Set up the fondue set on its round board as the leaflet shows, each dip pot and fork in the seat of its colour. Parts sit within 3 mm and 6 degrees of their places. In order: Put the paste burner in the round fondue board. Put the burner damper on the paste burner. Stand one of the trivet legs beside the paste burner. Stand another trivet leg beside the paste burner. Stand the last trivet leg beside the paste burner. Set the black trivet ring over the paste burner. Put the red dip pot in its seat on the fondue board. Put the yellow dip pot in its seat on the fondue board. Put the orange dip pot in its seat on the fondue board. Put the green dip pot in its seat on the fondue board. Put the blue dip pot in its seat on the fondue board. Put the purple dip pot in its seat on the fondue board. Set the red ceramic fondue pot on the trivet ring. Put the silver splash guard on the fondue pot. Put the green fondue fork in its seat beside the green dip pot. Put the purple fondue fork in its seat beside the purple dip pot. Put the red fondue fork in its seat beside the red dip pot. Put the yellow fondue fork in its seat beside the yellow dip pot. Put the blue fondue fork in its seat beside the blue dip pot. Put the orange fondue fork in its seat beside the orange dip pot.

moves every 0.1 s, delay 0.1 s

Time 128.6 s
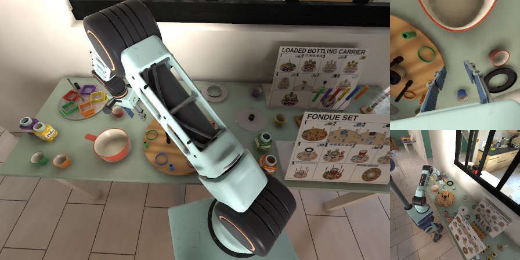C554 R433663387506599516405500531055e474537325

B504515488
B506520483
B508525479
B509529476
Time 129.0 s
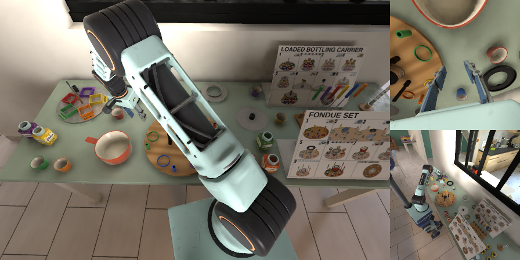C554 R433663387505598516405500531055e474537325

B509532473
B510534471
B511535471
R500500500 B511535470
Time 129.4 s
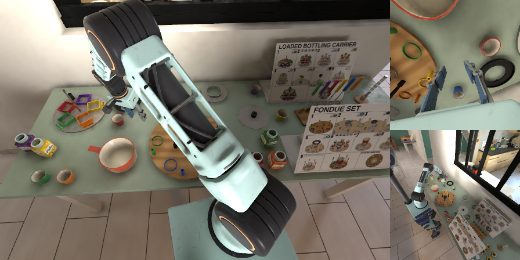C554 R433663387505599516405500531055e474537325

B510534471
B510532473
B509529475
B508526478
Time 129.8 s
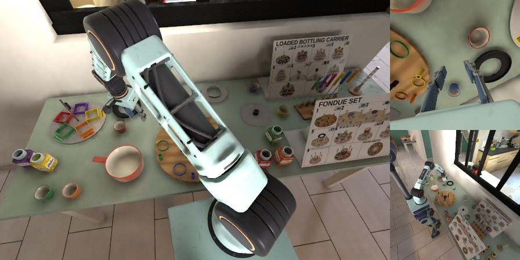C554 R433663387505599516405500531055e474537325

B506520483
B504515487
B503509492
hold
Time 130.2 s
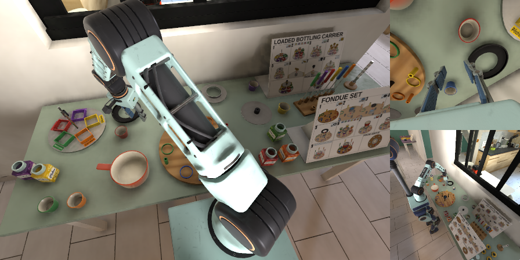C555 R433663387506599516405500531055e474537325

hold
hold
hold
hold
